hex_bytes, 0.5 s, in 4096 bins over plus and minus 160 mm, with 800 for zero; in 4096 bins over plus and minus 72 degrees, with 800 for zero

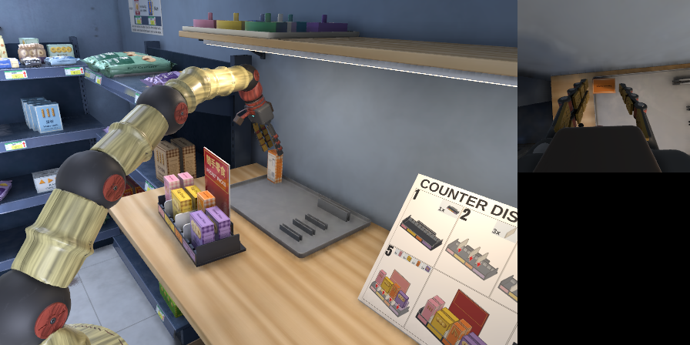R 58 427 1231, 35 91 24, 56 0 -83, 65. Base. Camera 565, 1 39 92, 100 -2 0

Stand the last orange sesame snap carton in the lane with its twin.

7FE802840800800800AD6800800800
